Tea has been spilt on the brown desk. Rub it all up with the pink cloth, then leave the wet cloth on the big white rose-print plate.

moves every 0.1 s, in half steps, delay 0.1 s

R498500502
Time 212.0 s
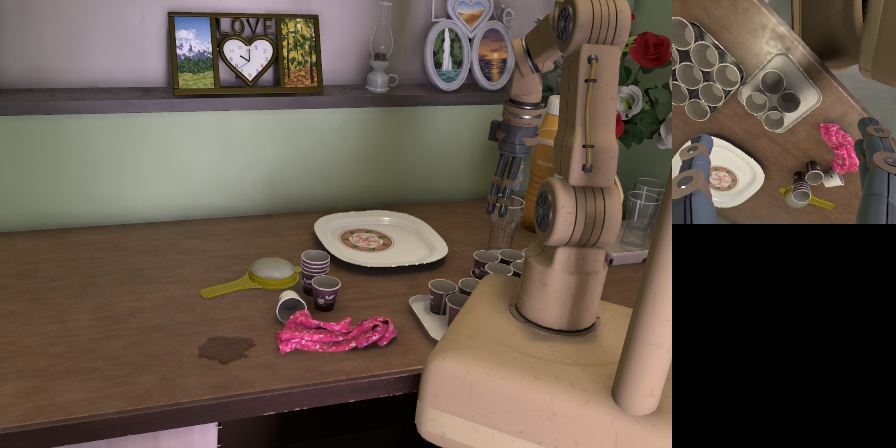C524 R578620558500600500458500409106t500437622i510562623m490562623e582543509

R482508499500508500500t500506500i500494500m500494500
R454522491500522500500t500512500i500489500m500489500
R434532486500530500500i500489500m500489500
R428534486500534500500t500510499i500490499m500490499
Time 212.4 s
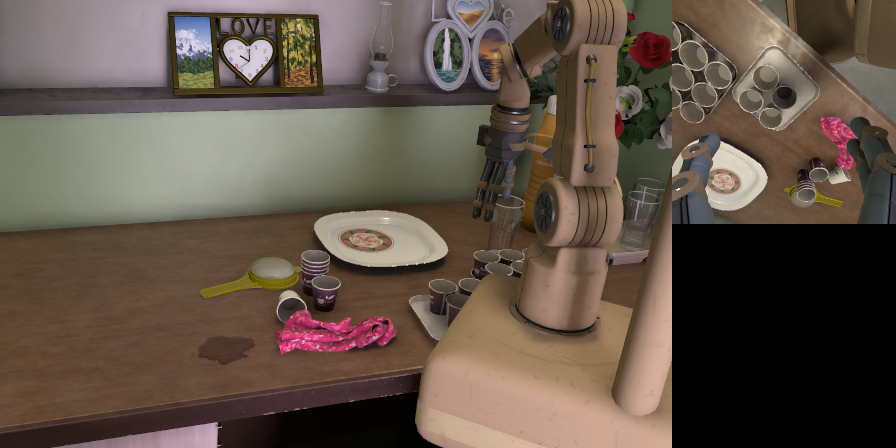C524 R572624557500600500448500414095t500445623i510554624m490554624e581543510

R426536486500536500500t500507499i500490499m500490499
R426536486500536502500t500506500i500489500m500489500
R426536486500536502500t500505500i500495500m500495500
R426536486498536502500t500506500i500495500m500495500
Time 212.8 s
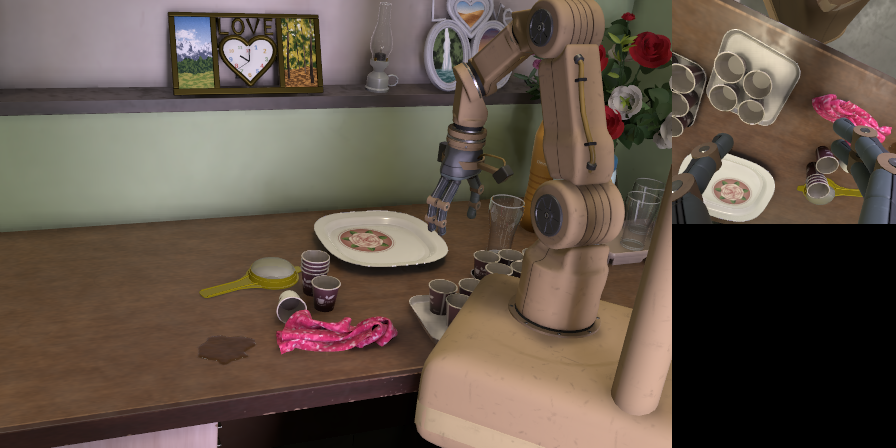C524 R558630554501600500430501429076t500453622i510544623m490544623e575545512

R426536486500536502500t500507500i500496500m500496500
R426534486500536502500t500501501i500495500m500495500
R425534484500536502500t500514500i500485499m500485499
R426536486500536502500t500501500i500499500m500499500
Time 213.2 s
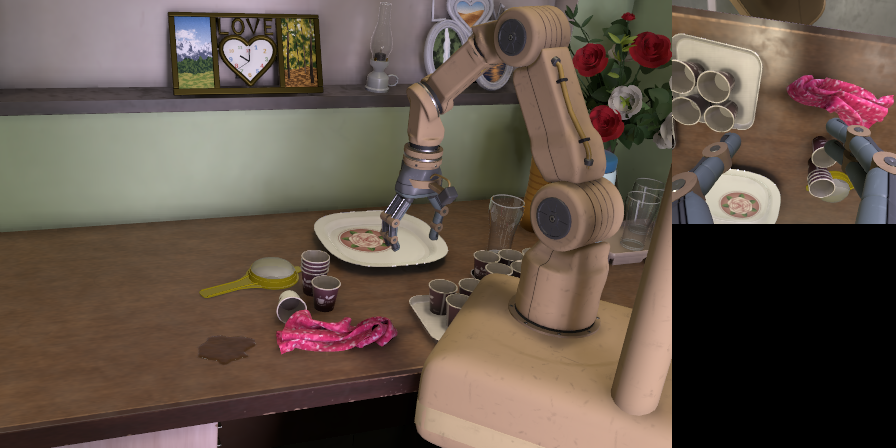C524 R540639550501600500412501453065t500459623i510538623m490538623e566549516

R426536486500534502500t500504499i500497500m500497500
R426536486500534504500t500496499i500506500m500506500
R430534486500534504500
R438530490500532502500t500498500i500504500m500504500
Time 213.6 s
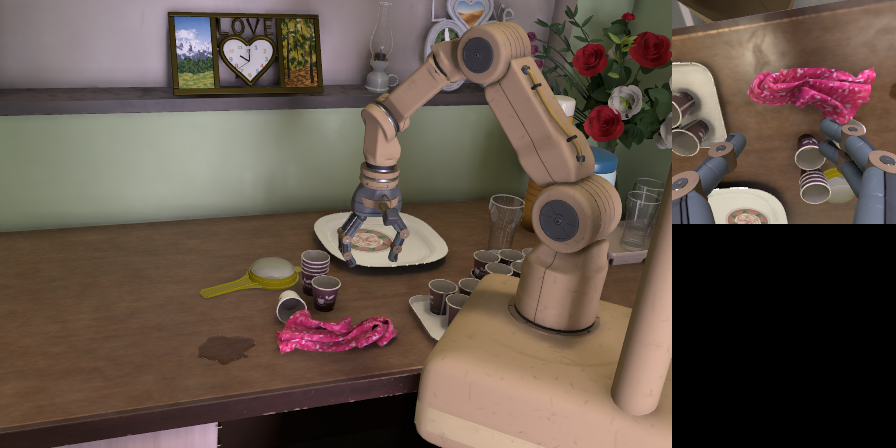C524 R526646547501600500403501475056t500463622i510534623m490534623e555556518

R458520493500522502500
R480508499
hold
hold
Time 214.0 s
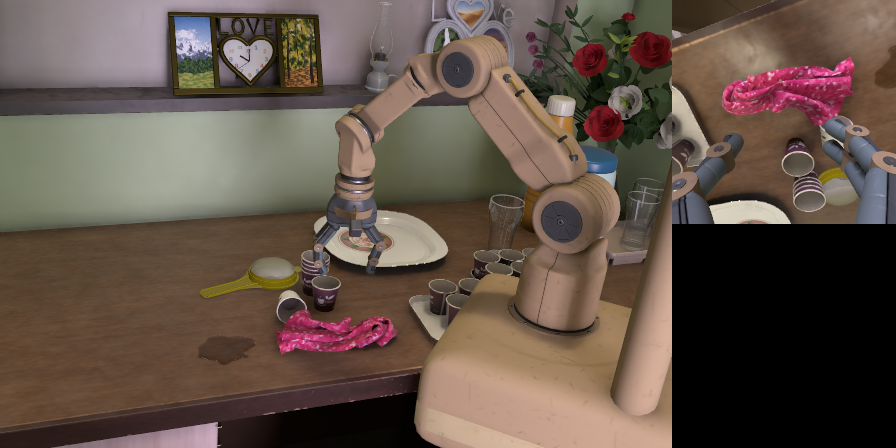C524 R516650545500600500400500491062t500461622i510537623m490537623e549561519

hold
hold
hold
R502500504
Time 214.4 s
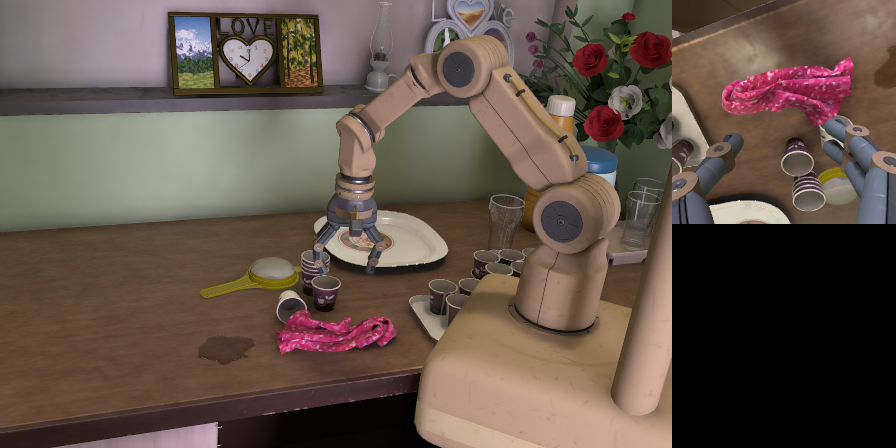C524 R516650545500600500400500490062t500461622i510537623m490537623e549561519

hold
hold
hold
R500506502
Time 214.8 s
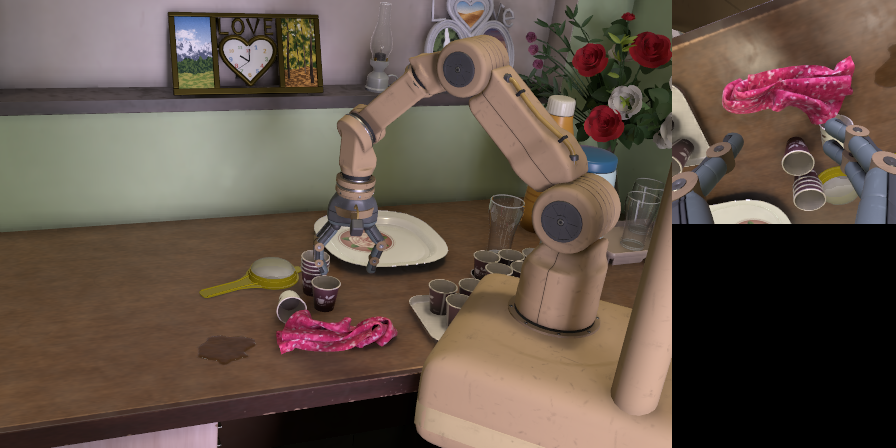C524 R517650545500600500400500490062t500461622i510537623m490537623e549561519

R500518502e498520500
R500534502e500536500
R500546500e498546500
R500552500e496548502
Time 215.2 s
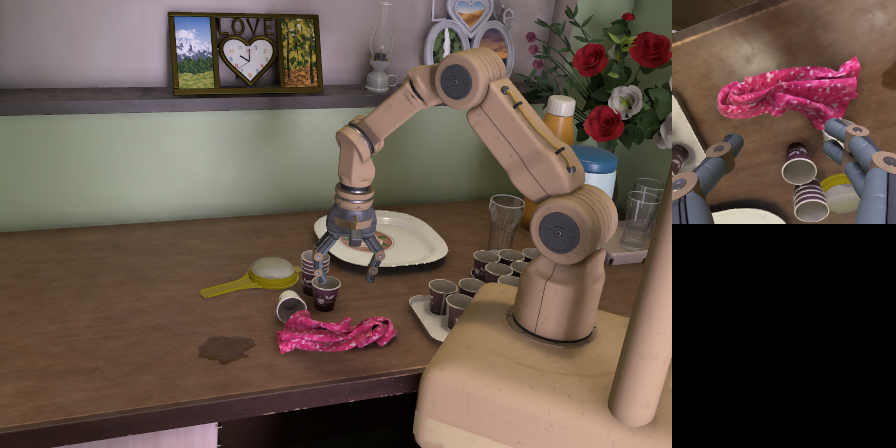C524 R517656545500600500400500490062t500461622i510537623m490537623e549565519

R500550502e496546502
R500540502e500542502
R500538502e502540500
R500532500e504538498
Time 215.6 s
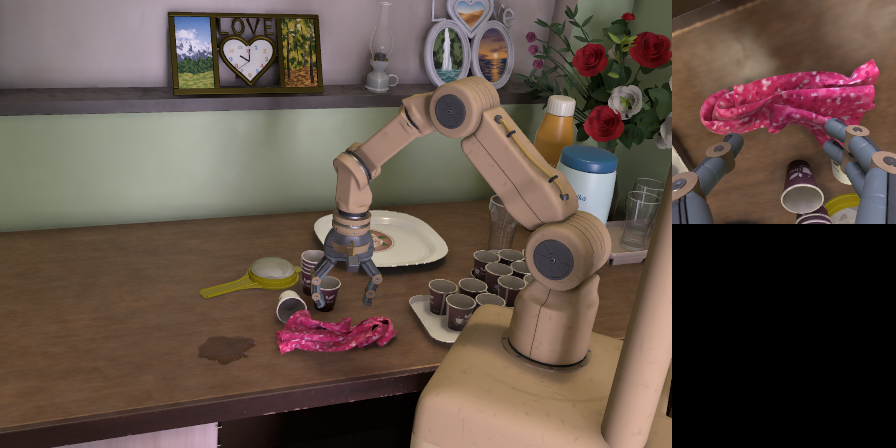C524 R516666545500600500400500490062t500461622i510537623m490537623e549575519

R500516500e504524498
hold
hold
hold
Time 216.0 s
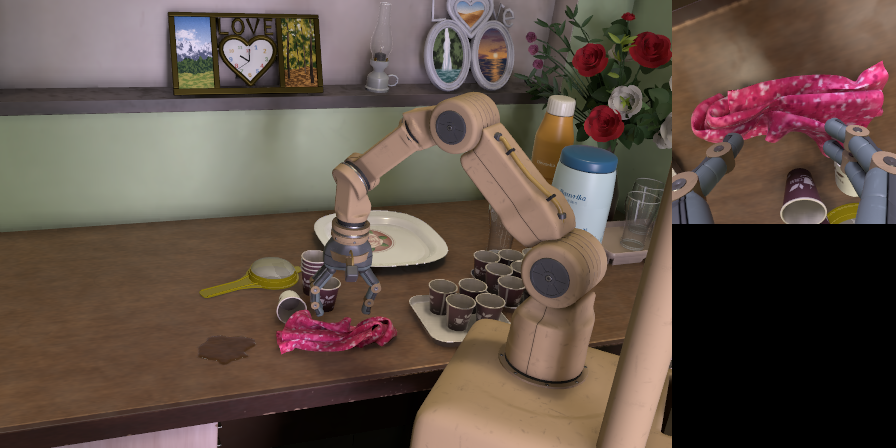C524 R516669545500600500400500490062t500461622i510537623m490537623e549580519

R500502502
hold
R500504502
R500508502
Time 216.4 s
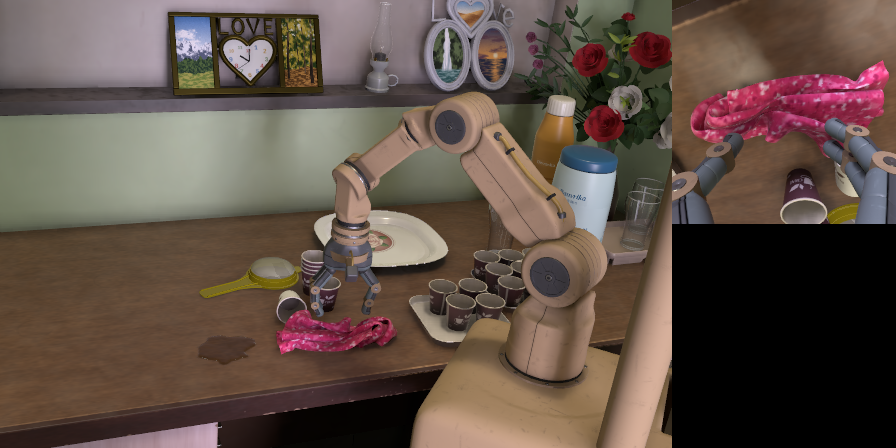C524 R516669545500600500400500490062t500461622i510537623m490537623e549580519

R500510502
R500508504
R500508504
R500510502
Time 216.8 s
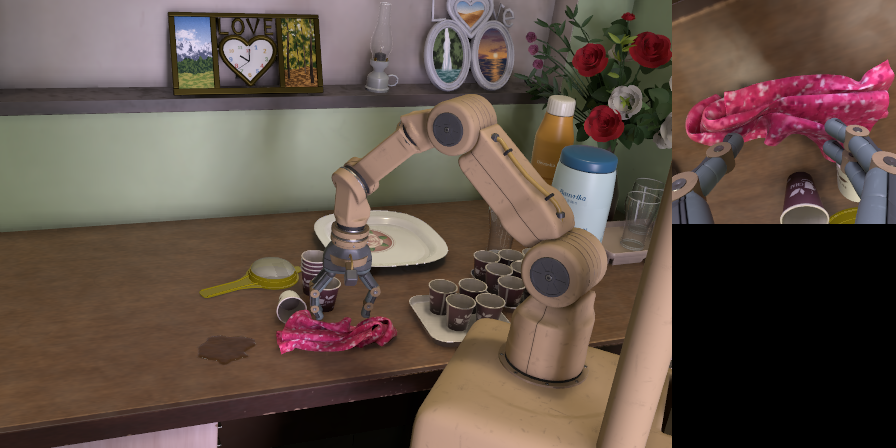C524 R516671546500600500400500490062t500461622i510537623m490537623e549581519

R498510502
R498510502
R500510502
R500510502
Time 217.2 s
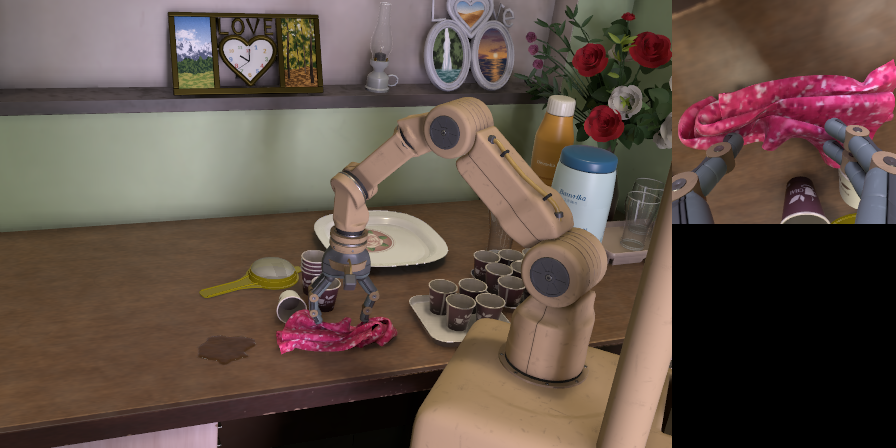C524 R516673546500600500400500490062t500461622i510537623m490537623e548582520

R500510502
R500512502
R500512502
R500512500
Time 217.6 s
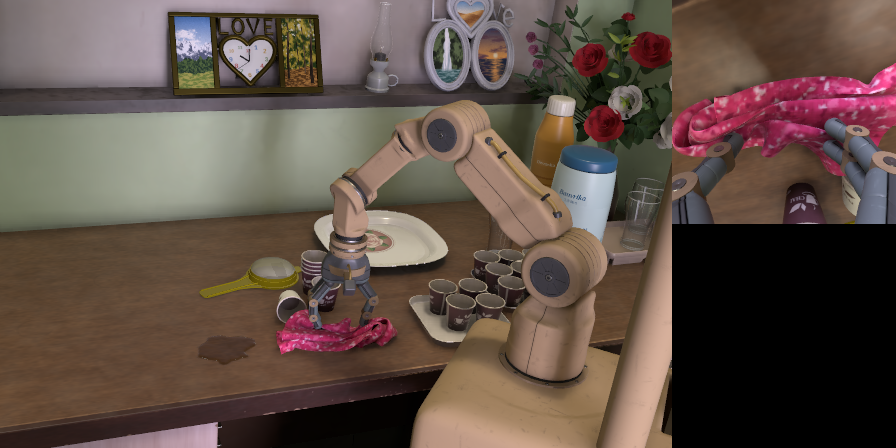C524 R516676546500600500400500490062t500461622i510537623m490537623e547584521

R500512500
R500512502
R500510502
R502510502
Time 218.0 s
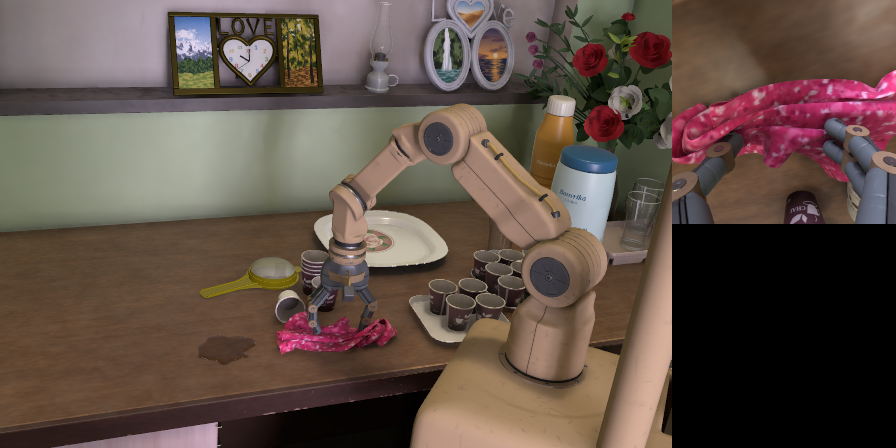C524 R516678546500600500400500490062t500461622i510537623m490537623e546585521

R502512500
R500512500
R500512502
R500512502
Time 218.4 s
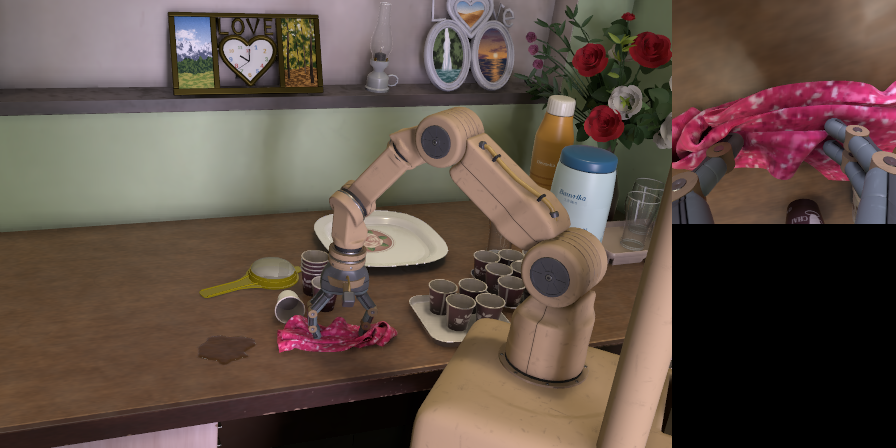C524 R516680546500600500400500490062t500461622i510537623m490537623e546586522

R500500502
Rt500501500
hold
hold
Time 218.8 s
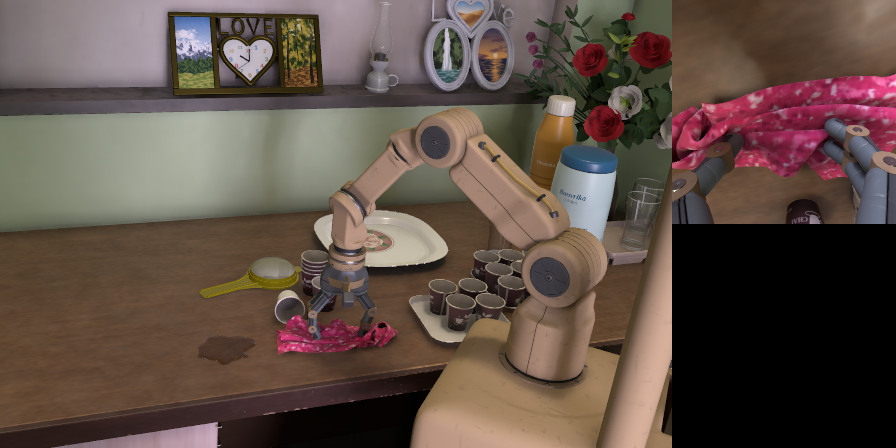C524 R516681546500600500400500490062t500461622i510538623m490538623e546587522

hold
hold
Rt500502500i500498500m500498500
Rt500505500i500495500m500495500
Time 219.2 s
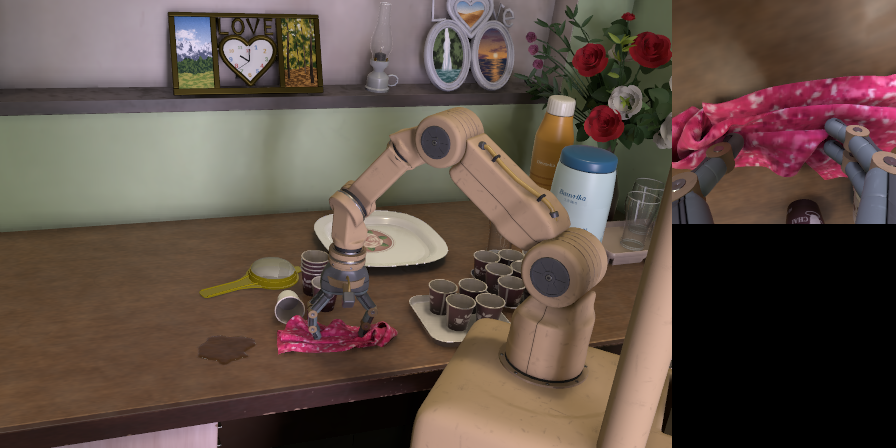C524 R516681546500600500400500490062t500461622i510538623m490538623e546587522

hold
Rt500505500i500495500m500495500
Rt500505500i500495500m500495500
Rt500505500i500495500m500495500
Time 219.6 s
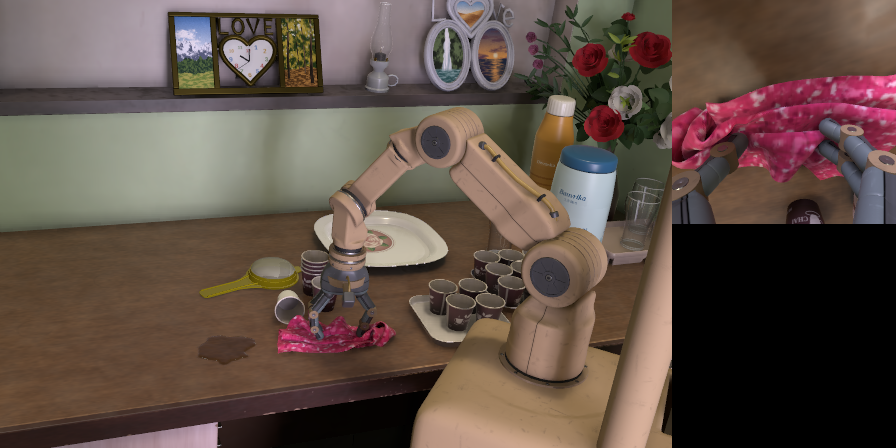C524 R516681546500600500400500490053t500465622i510533623m490533623e546587522

Rt500505500i500495500m500495500
Rt500505500i500495500m500495500
Rt500505500i500495500m500495500
Rt500505500i500495500m500495500
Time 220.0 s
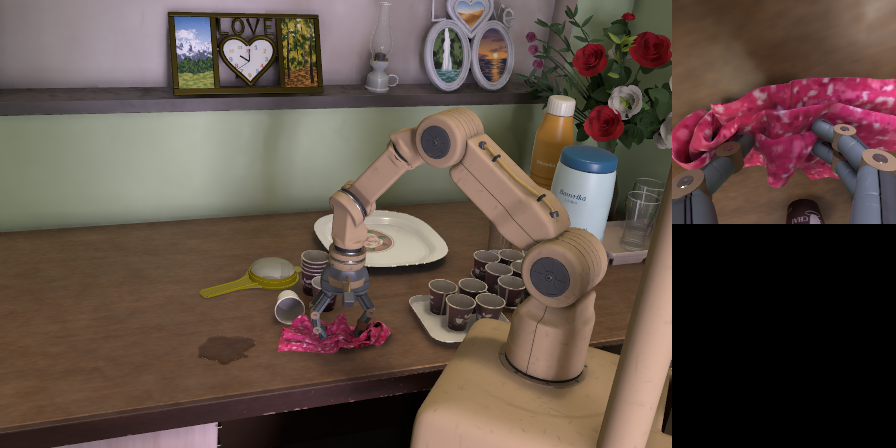C524 R516681546500600500400500490043t500470622i510527623m490528623e546587522

Rt500505500i500495500m500495500
Rt500505500i500495500m500495500
Rt500505500i500495500m500495500
Rt500505500i500495500m500495500
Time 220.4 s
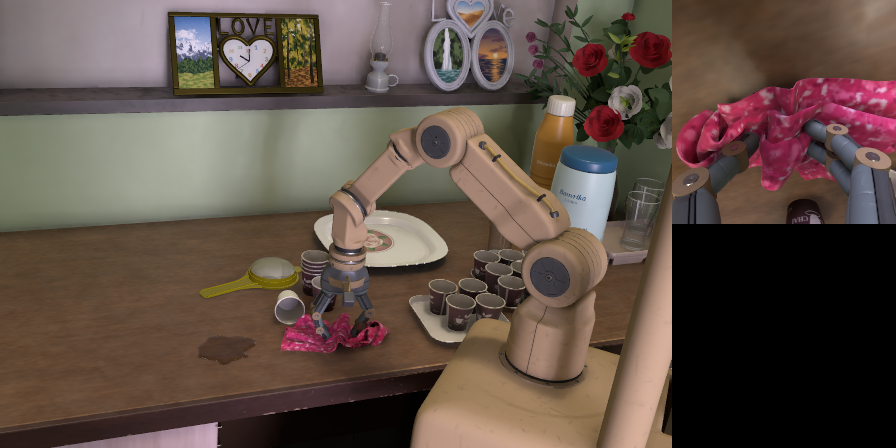C524 R516681546500600500400500490034t500474622i510522623m490524623e546587522

Rt500505500i500495500m500495500
Rt500505500i500495500m500495500
Rt500504500i500495500m500495500
Rt500504500i500495500m500495500
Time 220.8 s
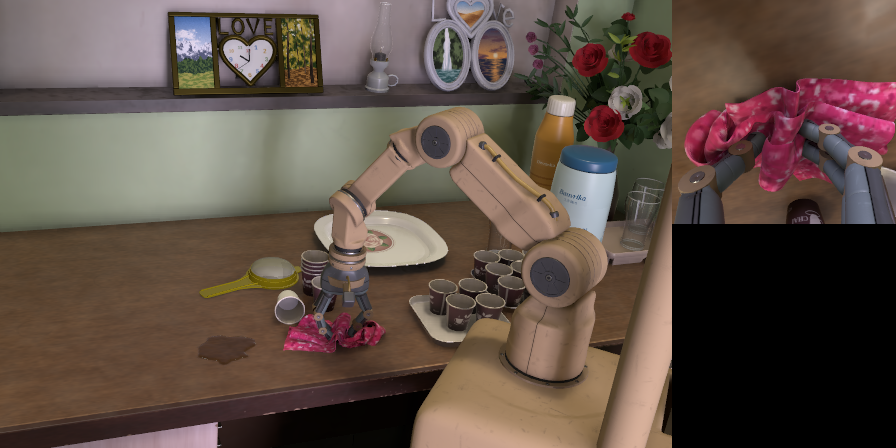C524 R516681546500600500400500490022t500480622i510516623m490518623e546586522

Rt500504500i500495500m500495500
Rt500504500i500495500m500495500
Rt500504500i500495500m500495500
Rt500504500i500495500m500495500
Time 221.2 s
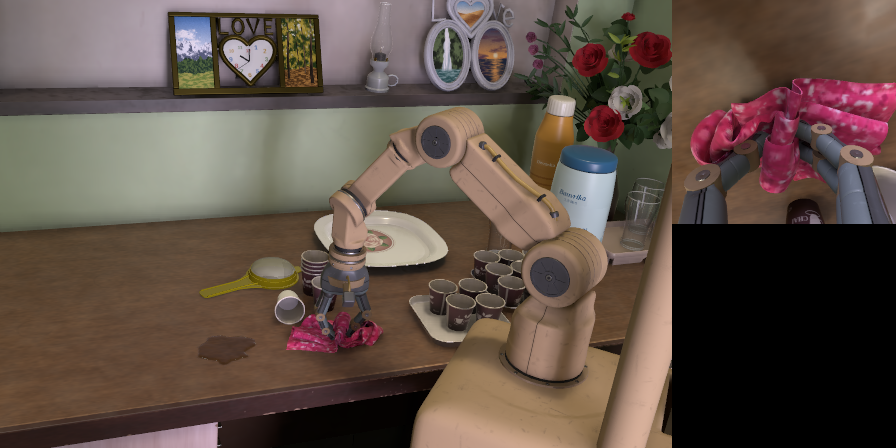C524 R516681546500600500400500490013t500484622i510511623m490512623e546586522

Rt500504500i500495500m500495500
Rt500504500i500494500m500495500
Rt500505500i500494500m500494500
Rt500505500i500493499
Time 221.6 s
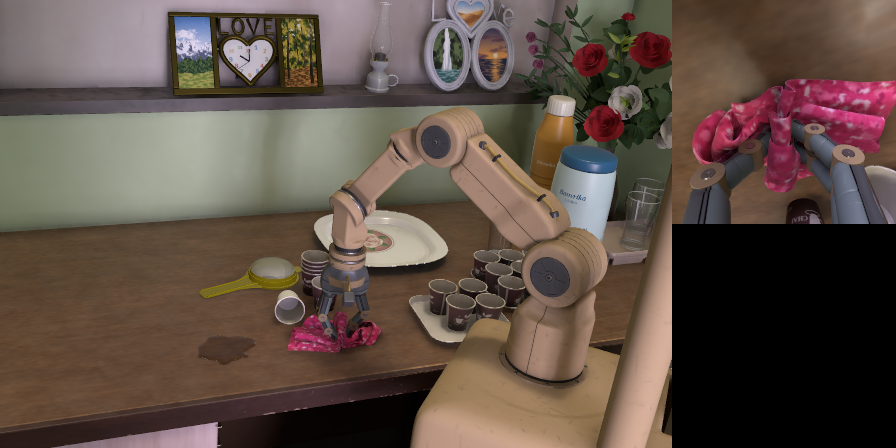C524 R516680546500600500400500490007t500487622i510507624m490509624e546586522

Rt500505500i500493499m500494499
Rt500502500m500493499
Rt500501499m500493499
Rt500506498i500494497m500495498
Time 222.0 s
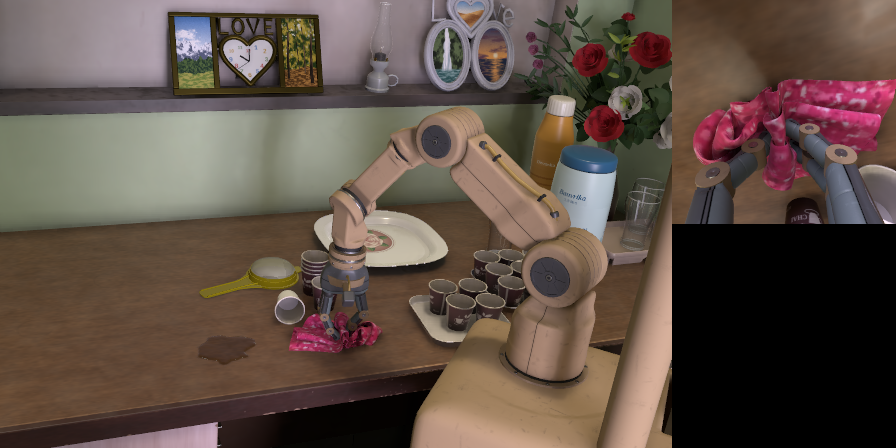C524 R516680546500600501400500490003t500488623i510505625m490506624e546586522

Rt500519491i500484492m500486493
Rt500530482i500476485m500478486
Rt500535476i500472481m500474483
hold
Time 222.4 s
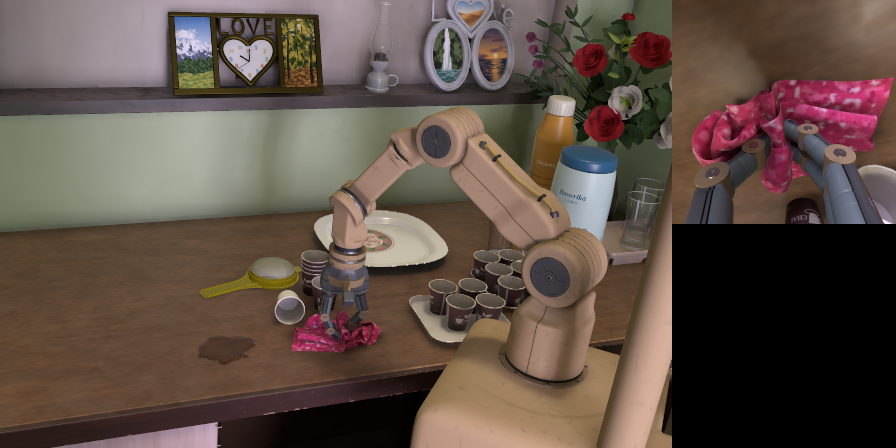C524 R516680546500600501400500490001t500489623i510503624m490504624e546586522

Rt500533477m500474483
hold
hold
R500472502
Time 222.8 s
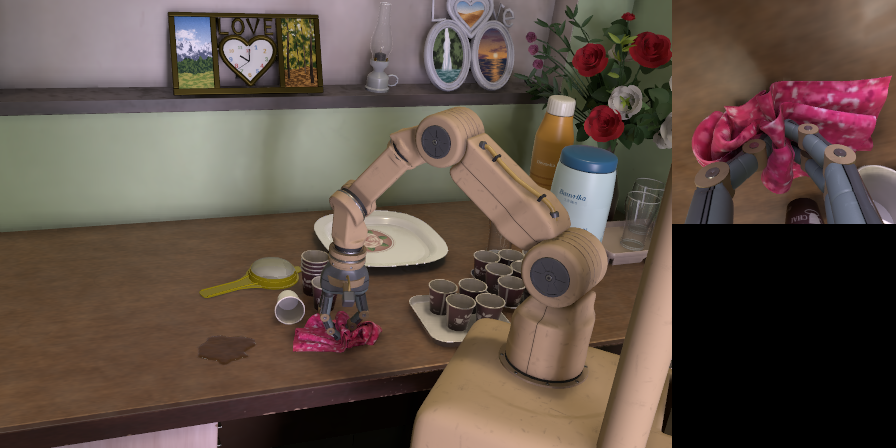C524 R516680546500600501400500490000t500489622i510503624m490504624e546586522

R500438500
R498414498
R492406496
R471416483500500506500
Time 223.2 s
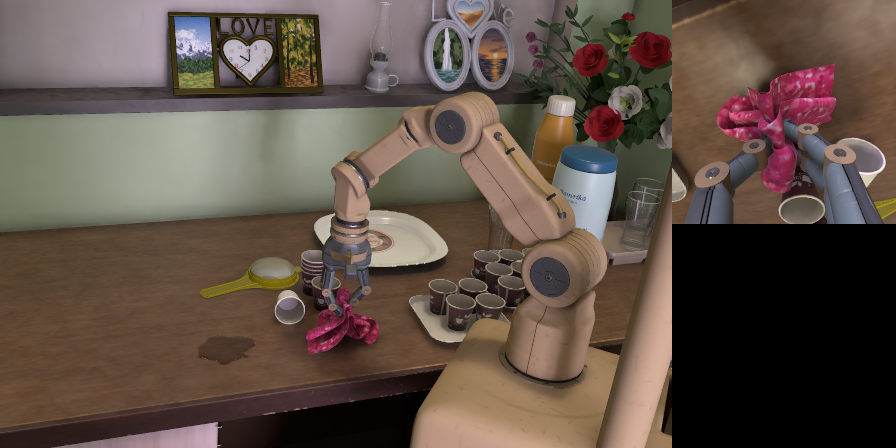C524 R516666545500600501400500490000t500489622i510503624m490504624e549580519

R451436465502500512500
R433464452507500518500
R424490446509500524500
R420506442507500526500
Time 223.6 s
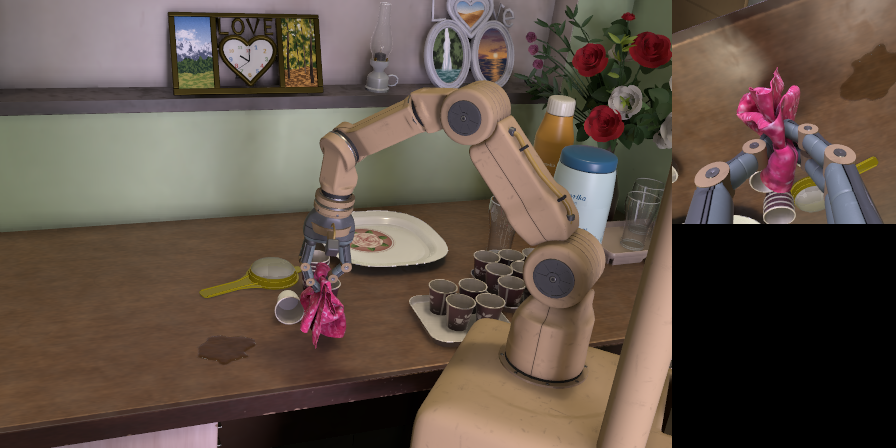C524 R504654537489599505401490490000t500489622i510503624m490504624e551574512

R422518444507500526500
R431540452507500520500
R445562462504500516500
R467582477
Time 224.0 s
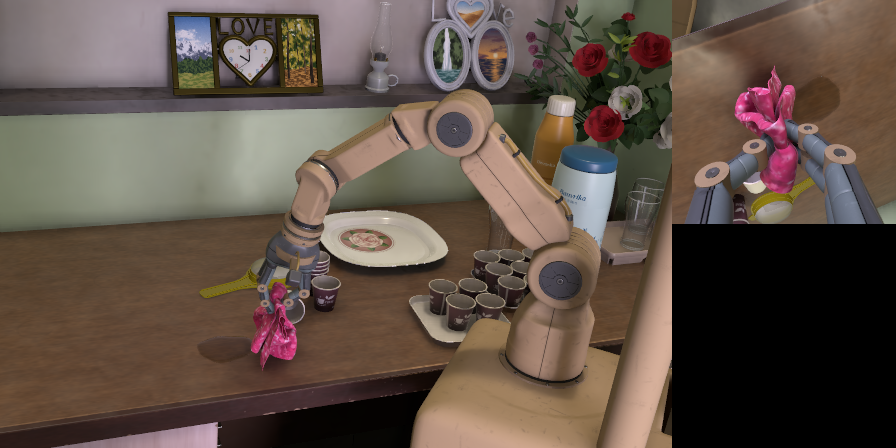C524 R489659527475596510403476489000t500490622i510503624m490505624e546576505

R488590492
R496576500
R500552502
R502528502
